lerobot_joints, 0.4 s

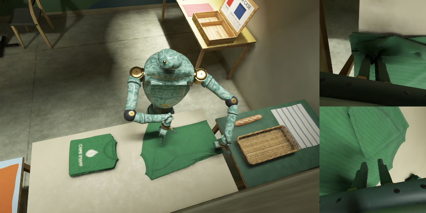R joints 86 12 -108 107 82 -114 -106, 462 -47 901, 54 -20 -82, 75 -34 57, 24. L joints 78 56 -97 72 -115 77 3, 505 434 821, 0 0 -100, 13 -99 0, 12. Torso joints 342. Base. Camera 972 -185 2293, -51 9 -86, 4 100 8
{"right_j1.pos": 86.3, "right_j2.pos": 12.2, "right_j3.pos": -107.8, "right_j4.pos": 107.4, "right_j5.pos": 81.7, "right_j6.pos": -114.1, "right_j7.pos": -106.0, "right_grip.pos": 22, "left_j1.pos": 77.6, "left_j2.pos": 56.1, "left_j3.pos": -97.1, "left_j4.pos": 72.2, "left_j5.pos": -115.0, "left_j6.pos": 76.7, "left_j7.pos": 3.1, "left_grip.pos": 11, "t1.pos": 342.1, "forward.pos": 0.0, "left.pos": 0.0, "turn_left.pos": 0.0}

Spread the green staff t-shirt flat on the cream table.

{"right_j1.pos": 86.3, "right_j2.pos": 12.2, "right_j3.pos": -107.8, "right_j4.pos": 107.4, "right_j5.pos": 81.6, "right_j6.pos": -114.1, "right_j7.pos": -106.0, "right_grip.pos": 22, "left_j1.pos": 77.6, "left_j2.pos": 56.2, "left_j3.pos": -97.1, "left_j4.pos": 72.2, "left_j5.pos": -115.0, "left_j6.pos": 76.7, "left_j7.pos": 3.0, "left_grip.pos": 8, "t1.pos": 342.1, "forward.pos": 0.0, "left.pos": 0.1, "turn_left.pos": 0.0}
